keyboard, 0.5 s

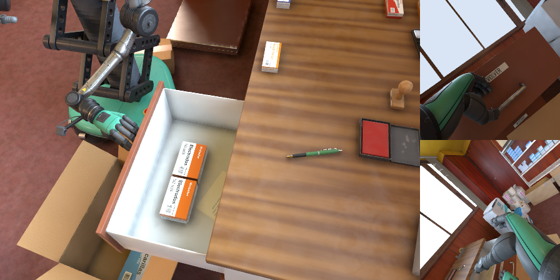R -523 515 613, 95 5 -30, -29 -8 -95, 96, tips 15 -12 123, 21 106 124, 4 106 125, -13 107 122, -28 104 102. L -293 882 516, 59 71 -39, -58 70 40, 45, tips 15 -17 124, 21 -76 126, 4 -77 125, -13 -77 122, -28 -79 110. Camera 975, -5 85 52, 100 6 0

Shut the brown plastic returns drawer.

L> d73 f1 s18 q1 ring 0 -1 0
